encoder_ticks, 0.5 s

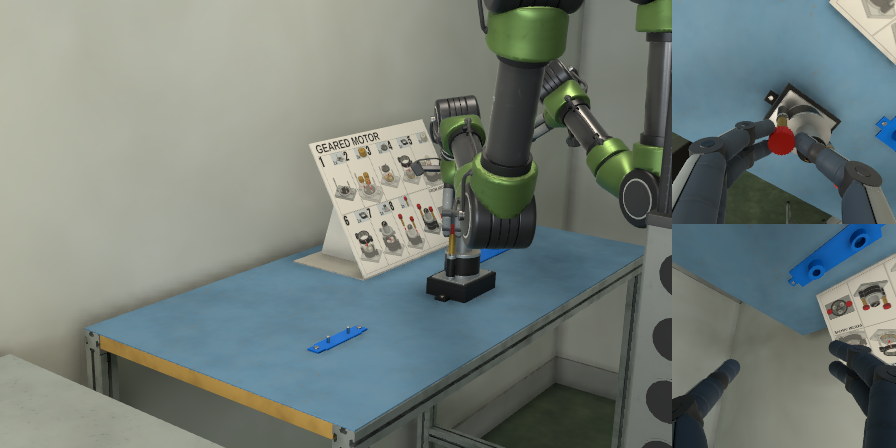R joints 25 -11 134 -51 -85 -76, 410 -500 262, 56 -47 -68, 60 80 -7, 89, tips 0 -54 145, 12 53 147, -12 53 147. L joints -46 12 100 9 -73 168, 424 -161 141, -1 0 -100, 52 -86 0, 19, tips 0 18 145, 12 -18 146, -12 -18 146. Torso joints 740. Base. Camera -541 1368 646, 61 -74 -27, -77 -64 1
2333,1919,3574,1465,1083,1189,89,0,-54,145,12,53,147,-12,53,147,1523,2179,3191,2148,1218,3956,19,0,18,145,12,-18,146,-12,-18,146,740,0,0,2048

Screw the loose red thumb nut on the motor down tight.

2333,1918,3574,1465,1083,1189,90,0,-54,145,12,53,147,-12,54,147,1587,2252,3089,2483,970,3357,0,0,2,138,12,-5,141,-12,-6,141,740,0,0,2048
